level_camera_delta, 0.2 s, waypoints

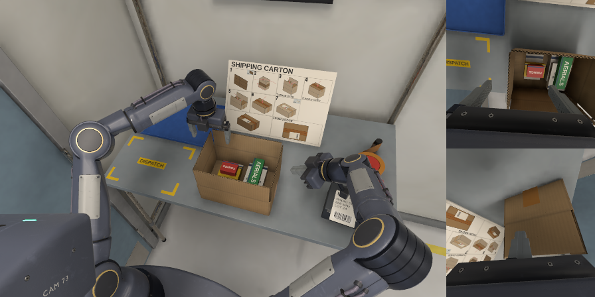R 156 811 506, -58 67 46, -62 0 -78, 0. L -116 734 611, 0 100 0, 95 0 -32, 110. Base. Camera 1832, -8 79 60, 99 10 0

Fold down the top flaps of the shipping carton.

R498500501500500500500 L501504501500500500500 B500500500
